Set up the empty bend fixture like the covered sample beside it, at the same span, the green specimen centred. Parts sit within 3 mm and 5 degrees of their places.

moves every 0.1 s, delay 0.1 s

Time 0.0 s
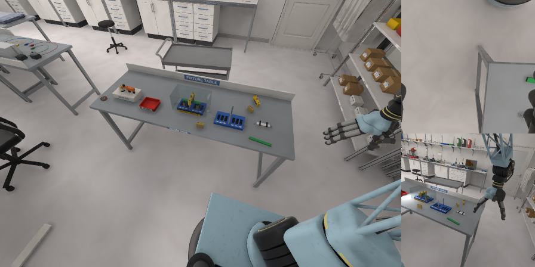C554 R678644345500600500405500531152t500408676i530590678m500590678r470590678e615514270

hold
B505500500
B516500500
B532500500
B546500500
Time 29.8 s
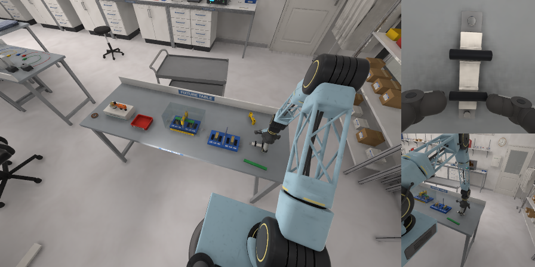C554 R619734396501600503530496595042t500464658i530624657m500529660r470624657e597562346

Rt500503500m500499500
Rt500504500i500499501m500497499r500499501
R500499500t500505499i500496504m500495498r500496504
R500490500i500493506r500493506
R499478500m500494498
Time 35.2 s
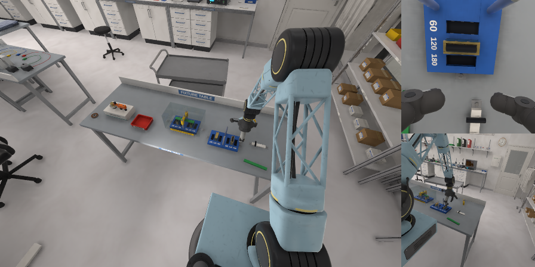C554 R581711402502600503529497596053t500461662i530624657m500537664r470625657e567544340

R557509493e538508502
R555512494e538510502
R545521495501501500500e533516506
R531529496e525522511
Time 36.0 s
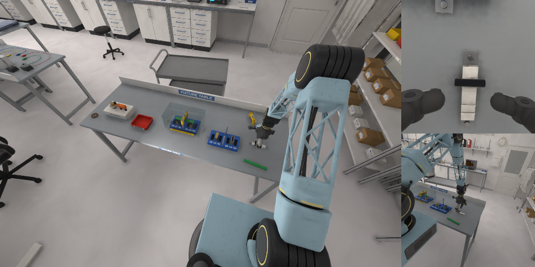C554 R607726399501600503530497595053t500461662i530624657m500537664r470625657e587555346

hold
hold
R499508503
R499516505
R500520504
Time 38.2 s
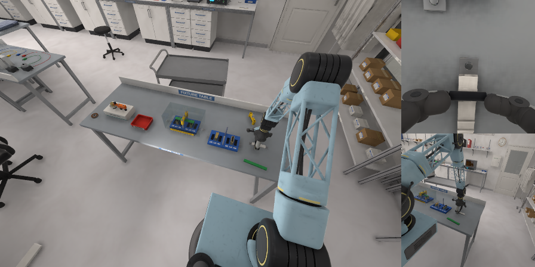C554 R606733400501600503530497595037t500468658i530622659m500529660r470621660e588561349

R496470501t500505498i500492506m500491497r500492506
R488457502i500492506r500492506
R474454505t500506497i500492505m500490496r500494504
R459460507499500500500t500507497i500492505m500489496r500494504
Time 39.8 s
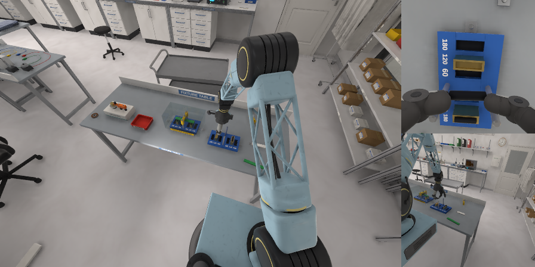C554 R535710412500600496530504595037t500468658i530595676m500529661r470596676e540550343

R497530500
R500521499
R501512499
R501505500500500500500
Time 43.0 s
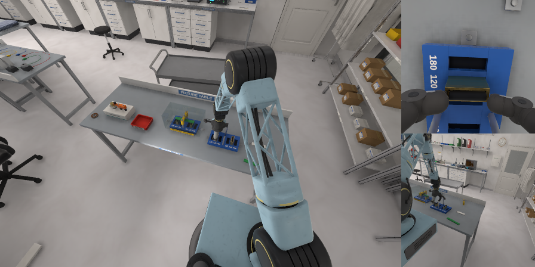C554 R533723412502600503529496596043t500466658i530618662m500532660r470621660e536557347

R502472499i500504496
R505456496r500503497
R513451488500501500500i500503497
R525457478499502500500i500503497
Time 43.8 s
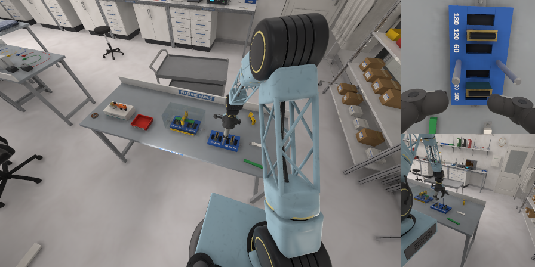C554 R552700396501600503533497594043t500466658i530618663m500532660r470622660e549534331

R548505459498504500500i500507493
R548505457498504500500i500503497r500503497
R549506458499503500500i500502498
R548510459499503500500i500503498r500504496
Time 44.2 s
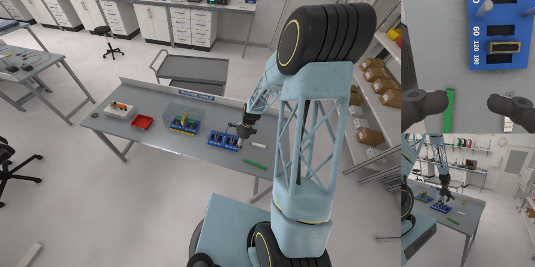C554 R572702379501600502538498592043t500466658i530622659m500532660r470621660e562530327

R545517461499503501500i500504496
R540529466499503501500i500502498r500503497
R532541472499503500500
R521549481
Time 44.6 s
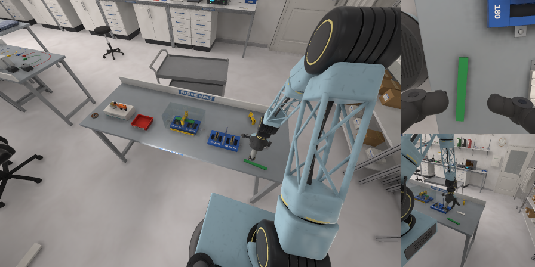C553 R589713365500600501542500591043t500466658i530625656m500532660r470621661e578535330

R511547489r500503497
R505537495
R501523499500500500500
R500510500r500503497
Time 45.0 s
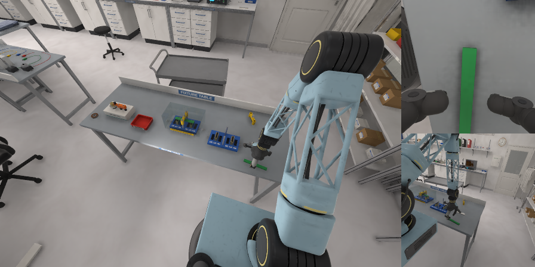C554 R592729362500600500543500590043t500466658i530625657m500532660r470619662e584547340

hold
R500500500r500503497
Rr500506494
R499503501r500507494
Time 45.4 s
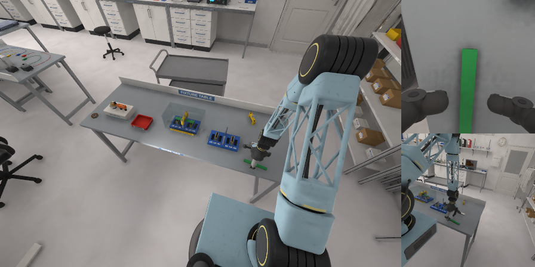C554 R592730362500600500543500590043t500466658i530625657m500532660r470618663e585548340

R499512501500501500500
R499520501r500505496
R499522500r500503497
R500517500r500501499
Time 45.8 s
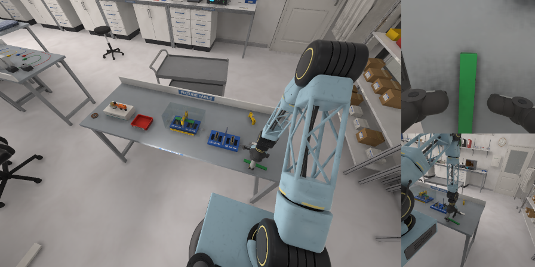C554 R592737362500600500543500590043t500466658i530625657m500532660r470624658e585553344

R500509499
hold
hold
Rt500504500m500498501
Rt500506500m500496501
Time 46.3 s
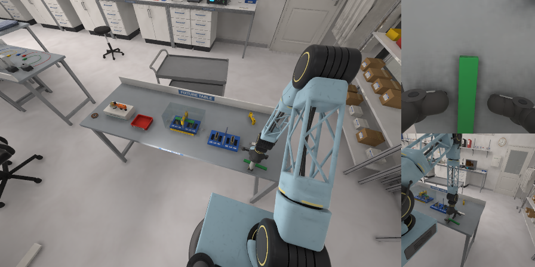C554 R592739362500600500543500590043t500466658i530625657m500532659r470625657e586555346

hold
Rt500504500m500495500
Rt500503500m500495500
hold
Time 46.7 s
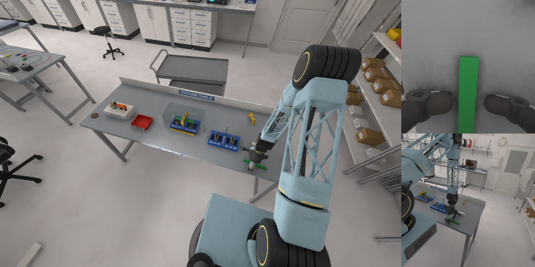C554 R592739362500600500543500590032t500471658i530625657m500527659r470625657e586555346

Rt500503500m500496500
Rm500496500
Rt500503500m500496500
R501501501t500503501m500496501
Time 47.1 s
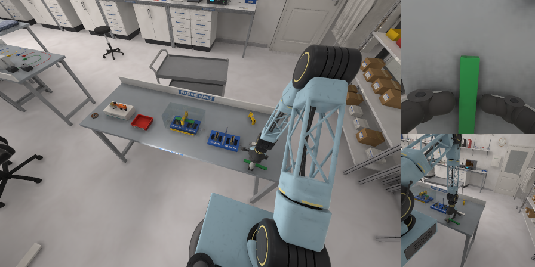C554 R592739362500600500543500590025t500474658i530625657m500522659r470625657e586555346

Rt500503501m500496501
Rt500504500m500496500
Rt500504500m500495500
Rt500504500m500495500
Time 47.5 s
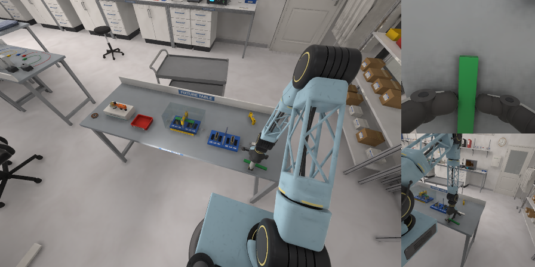C554 R592739362500600500543500590018t500477658i530625657m500518660r470625657e586555346

Rt500500499i500499501m500498499
Rt500505497i500495504m500491495r500496503
Rt500509495i500493506m500484491r500493506
Rt500511494i500493506m500482489r500493506
R500497499t500513494i500492506m500481490r500492506
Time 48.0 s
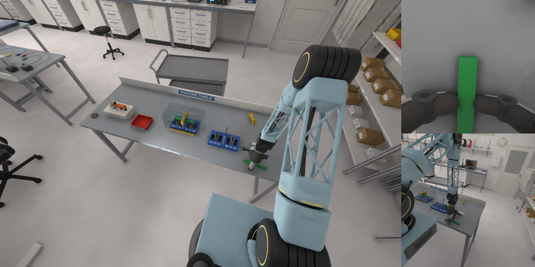C554 R592739363500600500543500590014t500478657i530621660m500515659r470621660e586556346

R500488499i500492506r500492506
R499476500i500492506r500492506
R496462504i500492505r500492505
R491452509500499500500i500492505r500492505
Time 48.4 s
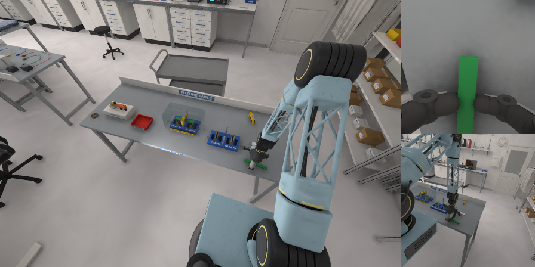C554 R591732363500600500543500590013t500479657i530612667m500516659r470612667e584548341

R483449517i500492505r500492505
R474454525499498500500i500492505r500492505
R467462532499497500500i500492505r500492505
R462469537500496500500
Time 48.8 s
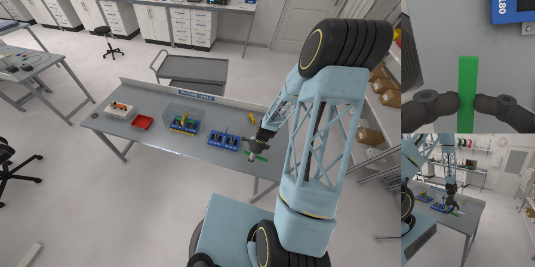C554 R583713370500600500542500591013t500479657i530602673m500516659r470602673e571535331

R460473539500497500500
R460476539500497500500
R460477539500497500500
R459478540500496500500
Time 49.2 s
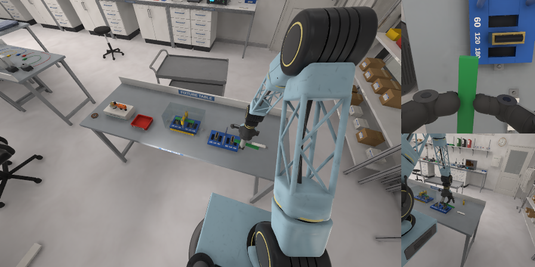C554 R567702386500600500537500593013t500479657i530598675m500516659r470598675e558532329

R459480540500496500500
R459490540501497500500
R460506539501497500500
R465525533501497500500e477530525
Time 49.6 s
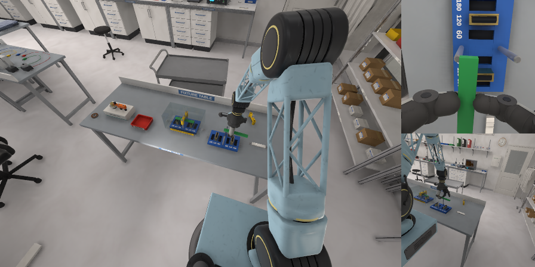C554 R550695402500600500533499594013t500479657i530598675m500516659r470598675e547537333

R476541523e483535529
R488546512e491534527
R496539504e497527521
R500529501e500519515
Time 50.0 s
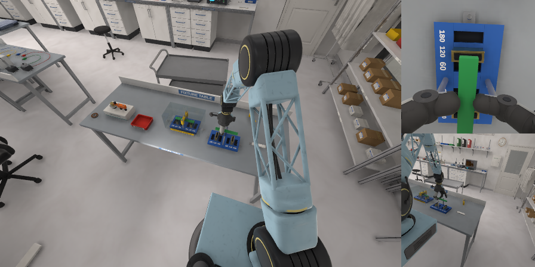C554 R541711411501600500531500595013t500479657i530598675m500516659r470598675e542550343

R501520499e501513510
R501513499e501508506
R500506499500499500500e500504503
Re500501501
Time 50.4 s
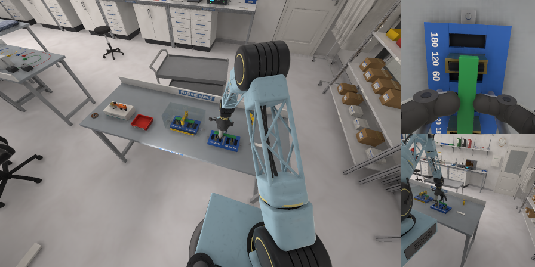C554 R541719411500600501531499595013t500479657i530598675m500516659r470598675e542554346

hold
hold
R501501499
R500503499
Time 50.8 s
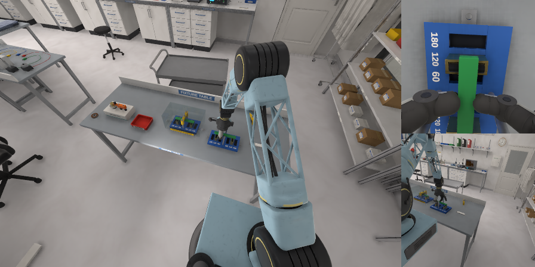C554 R541719411500600501530499595013t500479657i530598675m500516659r470598675e542554346

R500505499500500499500
R500505499500500498500
R500505499
R501504500
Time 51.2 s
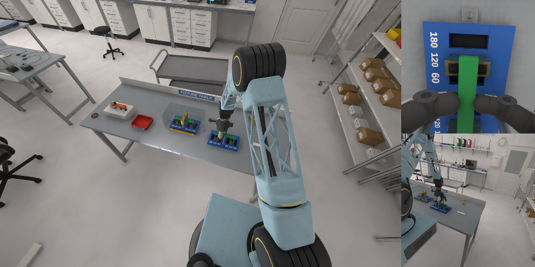C554 R541721410502600501530499595013t500479657i530598675m500516659r470598675e541555347

R501504500
hold
hold
hold
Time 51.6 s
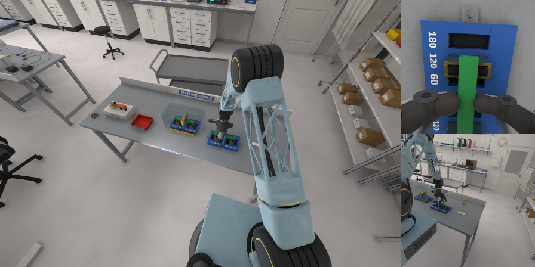C554 R541722410502600501530499595013t500479657i530598675m500516659r470598675e540556347

R501500500t500511495r500500499
Rt500505498m500490496
Rt500500499m500499500r500501500
Rt500499500m500501500r500501500
hold
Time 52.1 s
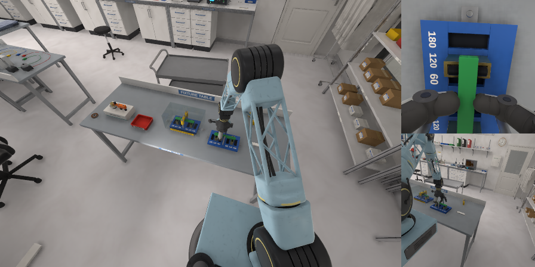C554 R541722411502600501530499595016t500478657i530598675m500517660r470599675e540556347

Rt500499499m500500499
Rm500501499
Rt500494500i500503498m500505499r500503498
Rt500490502i500514491m500511500r500514491
Rt500493501i500520487r500516490
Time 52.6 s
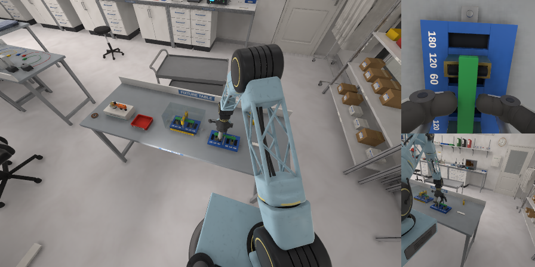C554 R541722410502600501530499595027t500472657i530602673m500522659r470603673e540556347

Rt500497501m500505501r500516489
Rt500501500i500513490r500513490
Rt500501500r500510492
R500493500i500506495
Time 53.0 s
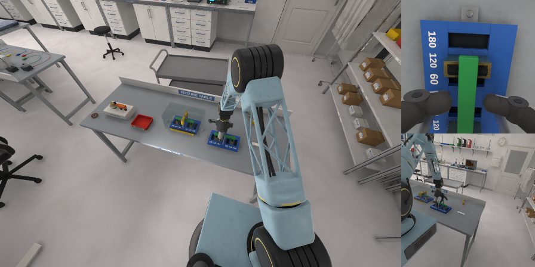C554 R541722410502600501530499595034t500470658i530621660m500528660r470621660e540556347

R500481500
R501465500r500502499
R502451501500501500500
R507443506500504500500
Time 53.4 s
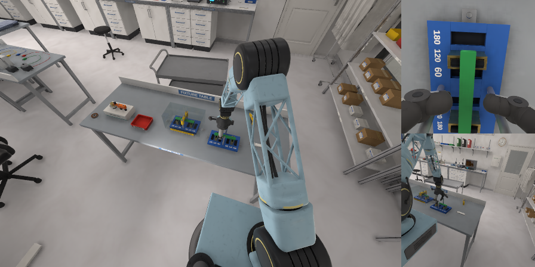C554 R542710411502600501530498595034t500470658i530625657m500528660r470625657e541548341

R515442512500507500500
R528452521499512500500
R540467530499518500500
R548486535500522500500
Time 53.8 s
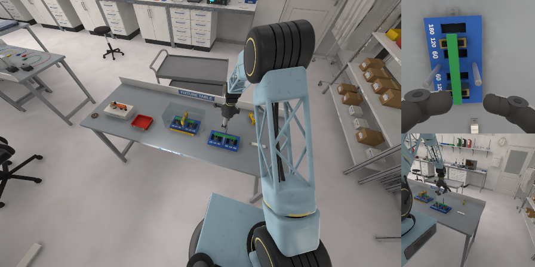C553 R552690419502600501546498589034t500470658i530625657m500528660r470625657e545540336

R552501537501523500500
R552510538501523500500
R552514538501523500500
R552516538501523499500
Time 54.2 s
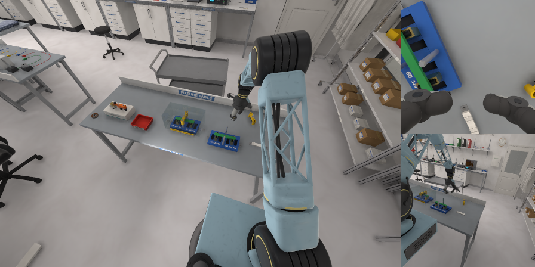C554 R573692434502600500572498569034t500470658i530625657m500528660r470625657e552551345

R551516537501523499500
R551516537501523499500
R552516538502523500500
R551518537502523500500
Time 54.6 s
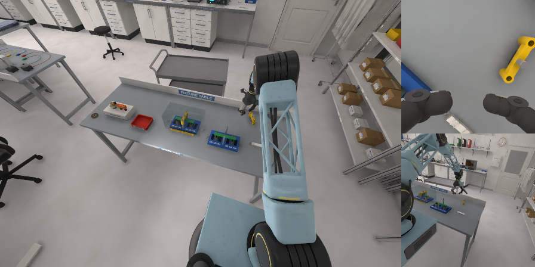C554 R593698449503600500591498542034t500470658i530625657m500528660r470625657e561568356

R550522536502522499500
R542531530501518499500
R530541522501513499500
R517542512501508499500
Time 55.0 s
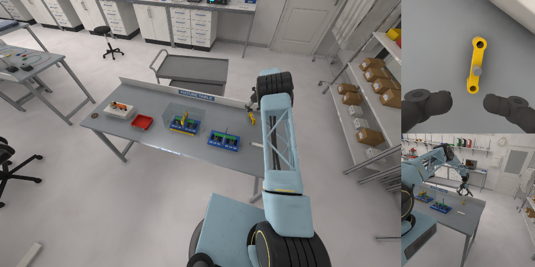C554 R611710462503600499599497516034t500470658i530625657m500528660r470625657e571592365

R507534505
R500520501
R499508500502500500500
hold
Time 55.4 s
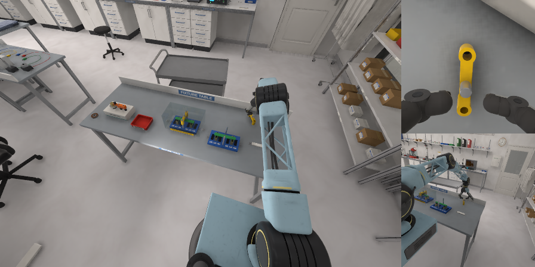C554 R612720463504600500599496513034t500470658i530625657m500528660r470625657e573600367

hold
R500501500
R500507499
R499515498
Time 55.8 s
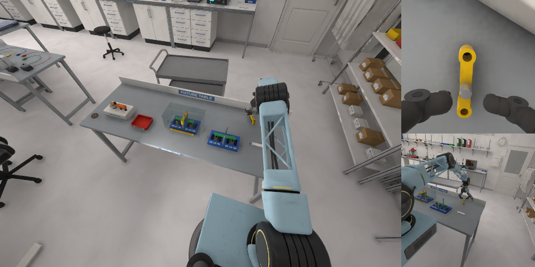C554 R612720463504600501599496513034t500470658i530625657m500528660r470625657e573599367

R499521498
R500523499
R501521499
R501517500500501500500
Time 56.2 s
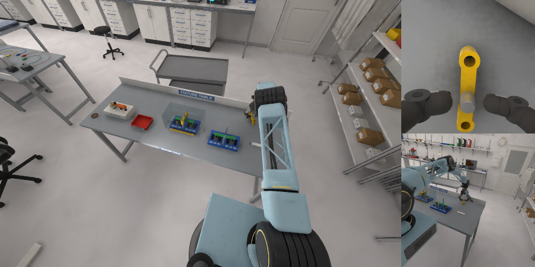C554 R612730463504600500599496513034t500470658i530625657m500528660r470625657e574605367

R500510499
hold
hold
hold
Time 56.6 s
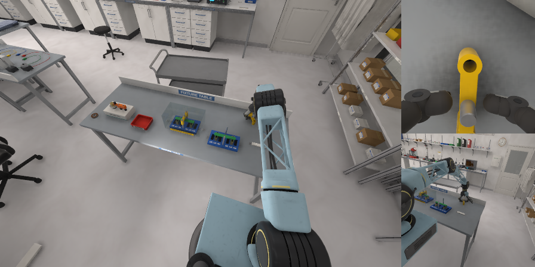C554 R612732463504600500599496512034t500470658i530625657m500528660r470625657e574607368

hold
Rt500503500m500496500
Rt500505500m500495500
Rm500495500
Rt500504500m500495500
